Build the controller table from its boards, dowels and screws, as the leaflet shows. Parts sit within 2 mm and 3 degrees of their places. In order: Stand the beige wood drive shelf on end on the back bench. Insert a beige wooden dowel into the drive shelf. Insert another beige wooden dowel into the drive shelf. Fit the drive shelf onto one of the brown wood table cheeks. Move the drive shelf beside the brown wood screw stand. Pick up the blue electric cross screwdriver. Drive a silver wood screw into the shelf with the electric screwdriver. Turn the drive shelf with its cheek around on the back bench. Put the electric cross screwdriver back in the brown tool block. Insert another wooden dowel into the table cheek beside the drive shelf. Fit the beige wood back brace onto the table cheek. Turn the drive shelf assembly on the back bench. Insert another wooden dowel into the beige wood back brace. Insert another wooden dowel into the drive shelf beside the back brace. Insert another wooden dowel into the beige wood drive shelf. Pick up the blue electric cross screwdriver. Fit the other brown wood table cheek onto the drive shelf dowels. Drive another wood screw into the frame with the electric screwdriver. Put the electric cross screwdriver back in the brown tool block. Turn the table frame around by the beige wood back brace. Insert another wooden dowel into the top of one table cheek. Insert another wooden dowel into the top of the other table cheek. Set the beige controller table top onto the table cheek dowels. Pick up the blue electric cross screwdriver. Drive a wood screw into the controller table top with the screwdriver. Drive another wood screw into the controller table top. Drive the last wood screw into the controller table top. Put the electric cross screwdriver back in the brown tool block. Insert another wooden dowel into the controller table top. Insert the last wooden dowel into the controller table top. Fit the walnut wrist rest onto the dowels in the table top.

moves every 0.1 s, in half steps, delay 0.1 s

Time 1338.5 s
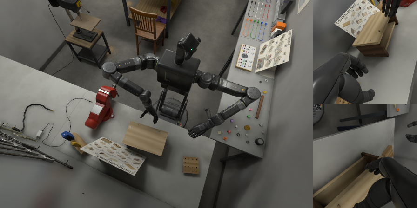C566 R480796354457575450590539480096t515491624i521603625m504603625r487603621l472601604e416727421 L572799330485599498588515545041t515481624i521425625m504425625r487424622l472422609e665749383

R455472507505534487500e488488536 L610506500513464493500
R452470507505536487500 L610506500512464492500
R450472511506536486500 L612510502512462492500
R449468513503534486500 L612508504510464490500
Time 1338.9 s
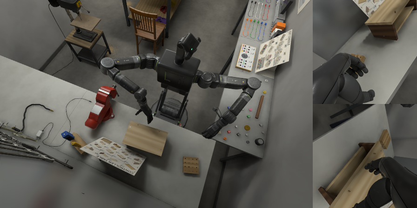C566 R471791356453581464585531458096t515491624i521603625m504603625r487603621l472601604e413726429 L596801330488599504573506568042t515482624i521425625m504425625r487424622l472422609e670749402

R446468516503534486500 L613508506509464489500
R443468518503534486500 L609508507507464490500
R441466520502536484500 L612508507506462489500e497494558
R441466522500536486500 L611508510506462489500e494494549
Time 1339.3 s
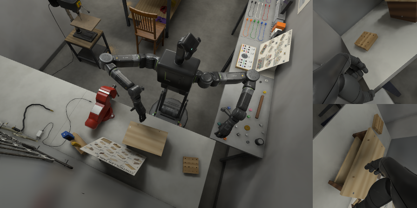C566 R460784360455587478575524439096t515491624i521603625m504603625r487603621l472601604e410726439 L620803331492599508553497585042t515482624i521425625m504425625r487424622l472422609e670747417

R441464525500534486500 L610508511505464487500e494492549
R438464528500534486500 L610510511503464489500
R437464529499534484500 L609510513502464487500
R434464529498534483500e495516565 L610510514500462486500
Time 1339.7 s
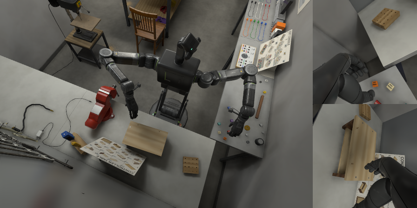C566 R448777366460591489560517422096t515491624i521603625m504603625r487603621l472601604e407729452 L644805334497599510528491596042t515482624i521425625m504425625r487424622l472422609e669745427

R436464531498534483500e498514562 L610508514499462487500
R435462534496534484500 L610508514497464489500e494498525
R435460534495532483500 L610510514496464487500e495502518
R438462534495530483500 L607510514493464487500e495502518
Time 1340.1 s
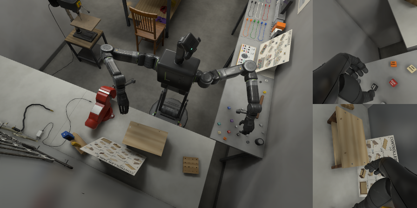C566 R435769373470595495540508409096t515491624i521603625m504603625r487603621l472601604e406733466 L668808338502600509500491600042t515482624i521425625m504425625r487424622l472422609e667743433

R444464531495528483500 L607508514493464487500e497502511
R456472523496522487500 L600510513493466490500
R471480513497514491500 L587506511493470490500
R487490504 L565506507495478491500
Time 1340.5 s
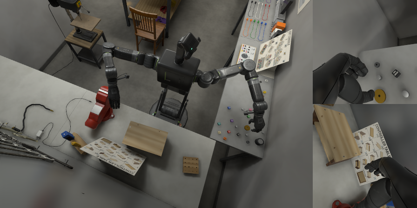C566 R425762380481598496522500402096t515491624i521603625m504603625r487603621l472601604e407738475 L691810341508599506474496596042t515482624i521425625m504425625r487424622l472422609e667744436

R494498500501502499500 L541502503496486496500
L518500499497494497500
hold
hold
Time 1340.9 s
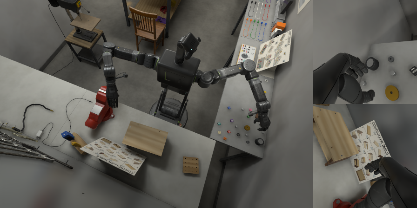C566 R423761380483598497519500402096t515491624i521603625m504603625r487603621l472601604e407738476 L701811342511599504463500593042t515482624i521425625m504425625r487424622l472422609e667744436

hold
hold
R497500497
R494500494 L494498497
hold
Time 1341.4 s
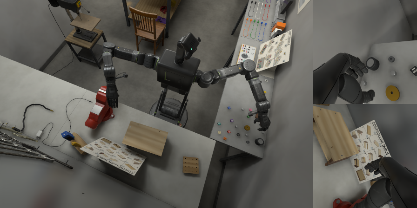C566 R423761380483598497519500402096t515491624i521603625m504603625r487603621l472601604e407738476 L701811342511599504463500593042t515482624i521425625m504425625r487424622l472422609e667744436

R496502496
hold
hold
hold
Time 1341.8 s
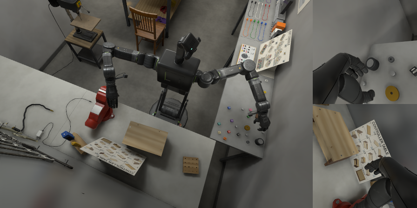C566 R423761380483598497519500402096t515491624i521603625m504603625r487603621l472601604e407738476 L701811342511599504463500593042t515482624i521425625m504425625r487424622l472422609e667744436

B500500503
B498498515
B496494533
B495491549
B494490558
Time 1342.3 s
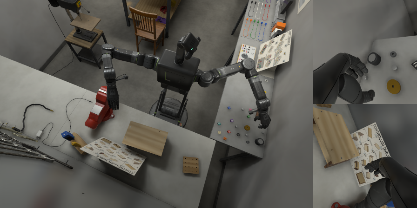C566 R426761375483598496524500403096t515491624i521603625m504603625r487603621l472601604e405738471 L705812351511599505459500591042t515482624i521425625m504425625r487424622l472422609e666744443

B494490558
B494491552
B496493540
B498496522
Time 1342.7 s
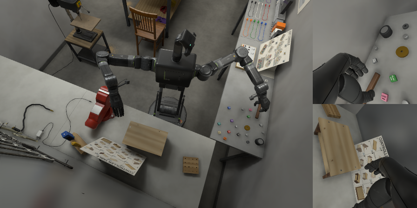C566 R434761362484598493540500408096t515491624i521603625m504603625r487603621l472601604e398738452 L713811385510599506444500583042t515482624i521425625m504425625r487424622l472422609e660744468

hold
hold
hold
R500498500
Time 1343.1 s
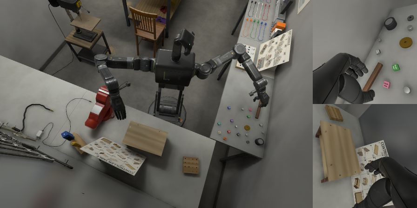C566 R436761358484598493543500410096t515491624i521603625m504603625r487603621l472601604e397738447 L715811392510599507441500581042t515482624i521425625m504425625r487424622l472422609e658744474

hold
hold
hold
hold
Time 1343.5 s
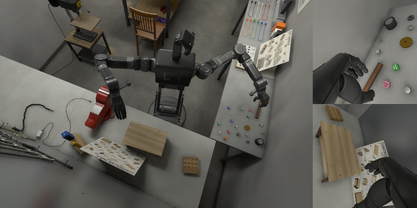C566 R437761358484598492543500410096t515491624i521603625m504603625r487603621l472601604e397738447 L715811392510599507441500581042t515482624i521425625m504425625r487424622l472422609e658744474

hold
L501500499
L513506502501496499500
L527516505501492499500
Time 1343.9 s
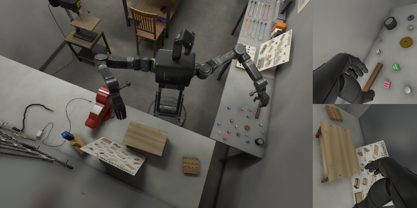C566 R437761358484598492543500410096t515491624i521603625m504603625r487603621l472601604e397738447 L715811392510599507441500580042t515482624i521425625m504425625r487424622l472422609e658744474

L546530508501486499500
L563540512503484500500
L576546516504482499500
L580550518501480499500
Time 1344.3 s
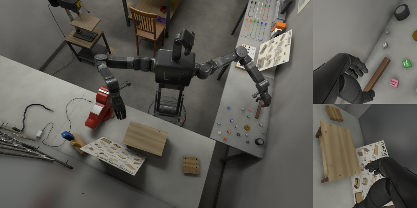C566 R437761358484598492543500410096t515491624i521603625m504603625r487603621l472601604e397738447 L726818395509599510433499574042t515482624i521425625m504425625r487424622l472422609e661746469

L572552515499482499500
L559554513499486499500
L537546507499490499500
L517534503497492500500
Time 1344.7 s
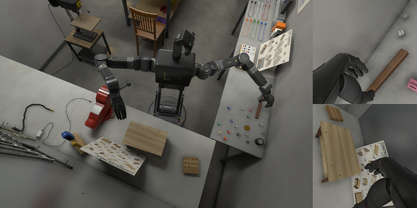C566 R437761358484598492543500410096t515491624i521603625m504603625r487603621l472601604e397738447 L740830398508599511425499566042t515482624i521425625m504425625r487424622l472422609e665752460

L506516500
L500504500
hold
hold
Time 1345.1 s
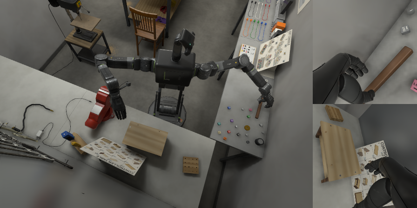C566 R437761358484598492543500410096t515491624i521603625m504603625r487603621l472601604e397738447 L742834398507599509423500564042t515482624i521425625m504425625r487424622l472422609e666755457

hold
L497514497e500512497
L497530497e499522496
L497536497e499522493
L499532499e502514487
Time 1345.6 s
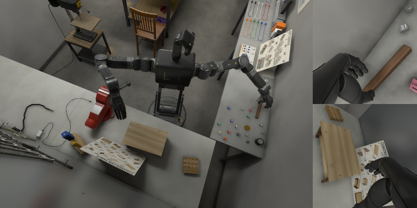C566 R437761358484598492543500410096t515491624i521603625m504603625r487603621l472601604e397738447 L742837398507599509423500564042t515482624i521425625m504425625r487424622l472422609e666757456

L499526499500500497500e502512490
L499522499e500508492
L499512499e500510497
Le499506501
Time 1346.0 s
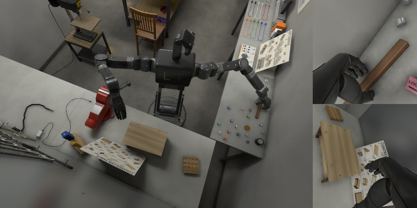C566 R437761358484598492543500410096t515491624i521603625m504603625r487603621l472601604e397738447 L742844398508599510423500564042t515482624i521425625m504425625r487424622l472422609e666760454

L497498500
Lt500497500i500502500m500502500r500503500l500503500
Lt500495500i500504500m500505500r500505500l500505500
Lt500495500i500504500r500505500l500505500
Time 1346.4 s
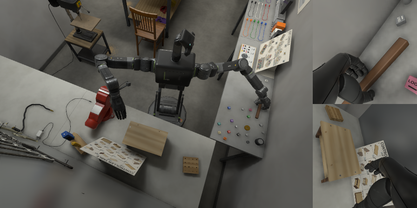C566 R437761358484598492543500410096t515491624i521603625m504603625r487603621l472601604e397738447 L742844399509599509423500564041t515481624i521425625m504425625r487424622l472423609e666761454

Lt500496500i500504500m500505500r500506500l500505500
Lt500496500i500504500m500505500r500506500l500505500
Lt500496500i500504500m500505500r500506500l500505500
Lt500496500i500504500m500505500r500506500l500505500
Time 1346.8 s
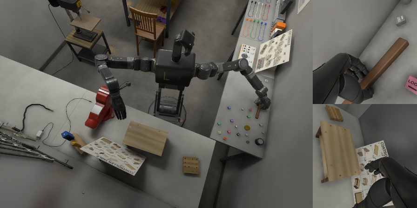C566 R437761358484598492543500410096t515491624i521603625m504603625r487603621l472601604e397738447 L742844398509599509423500564029t515475624i521430625m504432625r487432622l472429609e666761454

Lt500495500i500504500m500505500r500506500l500505500
Lt500495500i500504500m500505500r500506500l500505500
Lt500498500i500505500m500505500r500506500l501505500
Li500501500m500501500r500503500
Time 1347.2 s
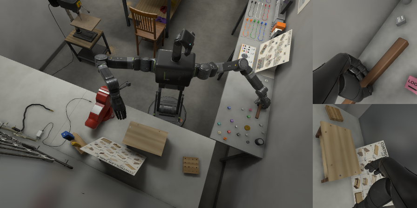C566 R437761358484598492543500410096t515491624i521603625m504603625r487603621l472601604e397738447 L742844398509599509423500564020t515471625i521435625m504438625r487440622l472436609e666761454

Lt500489497i500504499m500502499r500500499l500502500
Lt502478493i500508497m500503498
Lt502473490i499513496m500506497
Lr501504499
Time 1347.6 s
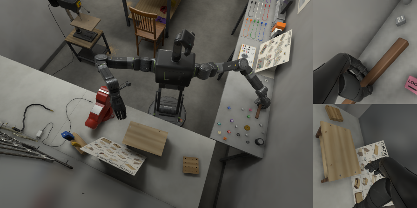C566 R437761358484598492543500410096t515491624i521603625m504603625r487603621l472601604e397738447 L742844398508599510423500564017t516469624i521435626m504438625r487441621l472439609e666761454

Li499515495m501508497l500501500
hold
hold
L497480497
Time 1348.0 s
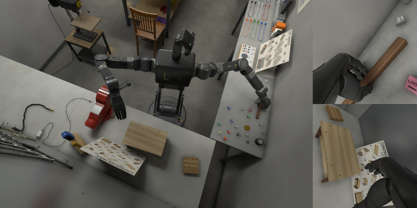C566 R437761358484598492543500410096t515491624i521603625m504603625r487603621l472601604e397738447 L742844398508599509423500564016t516468624i520435625m504438625r488442622l472440609e666761454

L493462496501500501500
L476452489503504503500
L455450482506510506500
L431448471510516510500
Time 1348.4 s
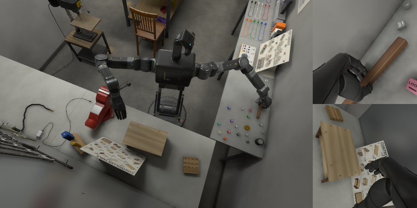C566 R437761358484598492543500410096t515491624i521603625m504603625r487603621l472601604e397738447 L740838398508599510424499565016t516468624i520435625m505438625r488442622l472440609e666757456

L413448464512520513500
L403450462512524513500
L398454462512524513500
L395458462511522514500
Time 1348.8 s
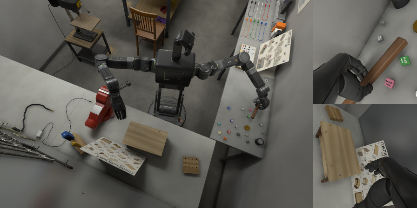C566 R437761358484598492543500410096t515491624i521603625m504603625r487603621l472601604e397738447 L724828391502599517434489574016t516468624i520435625m505438625r488442622l472440609e665749460

L393462463511522514500
L393464463509522516500e500492500
L393468463509522516500
L392468462508522514500
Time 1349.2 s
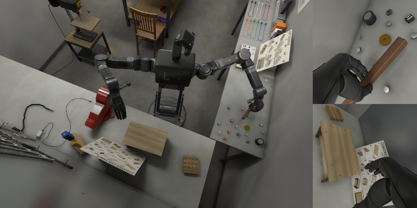C566 R437761358484598492543500410096t515491624i521603625m504603625r487603621l472601604e397738447 L702820384496597525448477582016t516468624i520435625m505438625r488442622l472440609e664745462

L389472465508520514500
L389472465508520514500
L391472466508520514500e508502479
L391472466505520514500e509510475
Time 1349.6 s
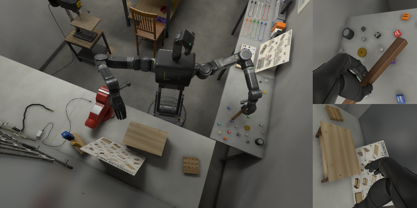C566 R437761358484598492543500410096t515491624i521603625m504603625r487603621l472601604e397738447 L680814377491595531463468587016t516468624i520435625m505438625r488442622l472440609e665742459

L392474467504518513500
L390474469504518513500t500476491m500508496
L389478470504518513500
L388478469503518511500
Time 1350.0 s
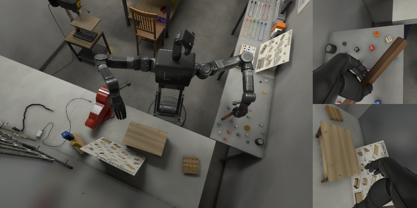C566 R437761358484598492543500410096t515491624i521603625m504603625r487603621l472601604e397738447 L657809371488593536479462590016t516468624i520435625m504438625r488442622l472440609e667744452

L390478469503518511500e511514445
L389478470501518510500e509514437
L390478472501516510500e507512432
L390480474501516510500e505512427
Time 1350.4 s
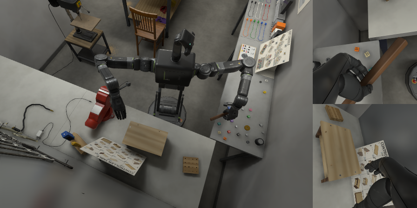C566 R436761358484598492543500410096t515491624i521603625m504603625r487603621l472601604e397738447 L634805365485591539494460592016t516468624i520435625m504439625r488442622l472440609e670745441

L390480472498516510500
L388482472497516508500
L388482474497514508500
L389482476497514508500
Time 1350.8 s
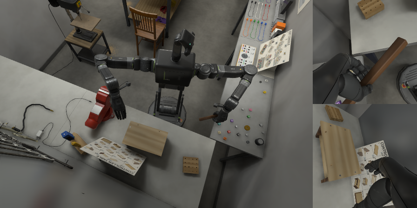C566 R436761358484598492543500410096t515491624i521603625m504603625r487603621l472601604e397738447 L611801359485590540507461592016t516468624i520435625m504439625r488442622l472440609e670748424

L387482477497514508500
L387484477496514507500
L387484477493514507500
L389484479491512505500e452502400
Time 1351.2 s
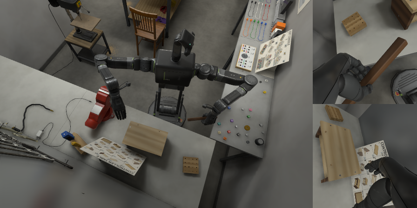C566 R436761358484598492543500410096t515491624i521603625m504603625r487603621l472601604e397738447 L587797354484591539519464591016t516468624i520435625m504439625r488442622l472440609e665750402

L387484480491512505500e442498401
L389486481491512503500e430500401
L389488481491512503500e426500407
L387490483489512503500
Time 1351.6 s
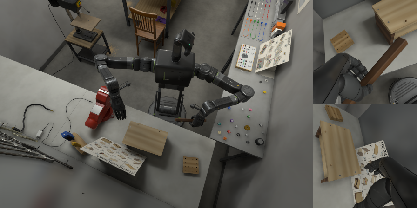C566 R436761358484598492543500410096t515491624i521603625m504603625r487603621l472601604e397738447 L564794349485592535528470591016t516468624i520435625m504439625r488442622l472440609e653751381

L387488483487512501500
L387492486486512500500
L387492486484510498500
L389494487484510498500t499476491i500515495m500508497r500503499e391486443
